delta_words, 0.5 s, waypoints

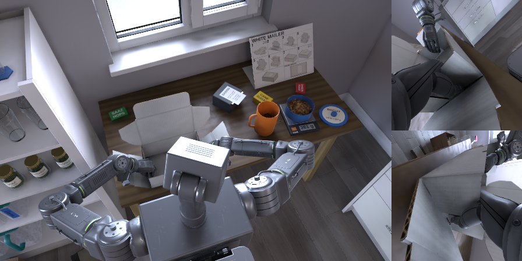R -20 1233 740, -12 81 58, -97 3 -25, 0, tips 10 32 104, 18 41 105, 3 42 104, -10 42 102, -24 41 92. L -244 1244 628, 6 100 5, -95 7 -31, 0, tips 12 -32 104, 17 -41 105, 2 -43 104, -12 -44 105, -23 -39 91. Base. Camera 1261, -3 82 57, 100 3 0

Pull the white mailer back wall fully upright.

R right 1 down 7 near 2 tipnear 3 cw 1 tipright 1t510530484i498482491m501496498r501497499l499498500 L left 1 down 10 tipaway 0t504468483i499516492m501506497r502509496 B500500500
